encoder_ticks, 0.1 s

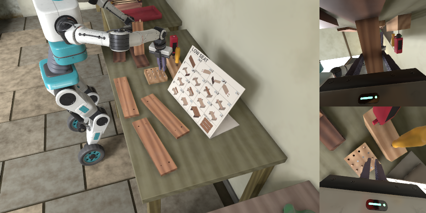R joints 107 58 -121 92 -81 63 -5, 518 -341 77, 14 10 -98, 58 -81 0, 16. L joints 75 26 -113 67 20 61 52, 483 -54 140, -15 -99 2, 99 -15 0, 68. Torso joints 332. Base. Camera -66 -1475 998, 32 64 -70, 90 -44 0
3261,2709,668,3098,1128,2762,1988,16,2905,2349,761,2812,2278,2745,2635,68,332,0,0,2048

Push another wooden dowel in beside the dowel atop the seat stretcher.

3241,2696,668,3085,1125,2745,1989,16,2914,2350,755,2817,2272,2737,2642,54,332,0,0,2048
